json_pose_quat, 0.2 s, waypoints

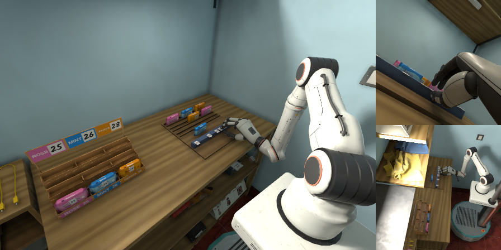R 588 -207 875, 85 10 -51, 50 7 86, 13, tips 21 49 177, 33 83 178, 9 84 178, -15 57 94, -31 55 85. Base. Camera 56 459 1493, 65 -48 -59, -57 -82 4
{"arm": {"position": [0.588, -0.207, 0.875], "rotation": [0.331, 0.573, 0.653, 0.369], "gripper": 0.013, "thumb": [0.021, 0.049, 0.177], "index": [0.033, 0.083, 0.178], "middle": [0.009, 0.084, 0.178], "ring": [-0.015, 0.057, 0.094], "little": [-0.031, 0.055, 0.085]}, "base": [0.000, 0.000, 0.000]}

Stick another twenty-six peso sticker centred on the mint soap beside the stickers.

{"arm": {"position": [0.595, -0.206, 0.868], "rotation": [0.333, 0.575, 0.649, 0.371], "index": [0.034, 0.084, 0.178], "little": [-0.030, 0.055, 0.085]}}
